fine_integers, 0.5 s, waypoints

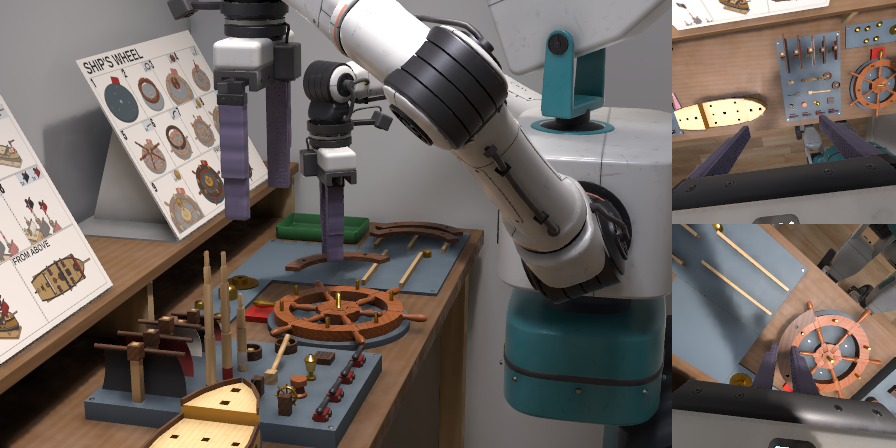R 429 -189 75, -1 -1 -100, -48 88 0, 23. L 380 290 289, 0 0 -100, 0 -100 0, 128. Base. Camera 1 1392 584, 25 -93 -27, -97 -26 -1
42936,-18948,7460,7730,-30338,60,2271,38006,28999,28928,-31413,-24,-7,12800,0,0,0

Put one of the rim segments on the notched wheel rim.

43615,-16324,5675,7996,-30346,-9,0,38014,28984,28925,-31427,-24,-2,12800,0,3,2
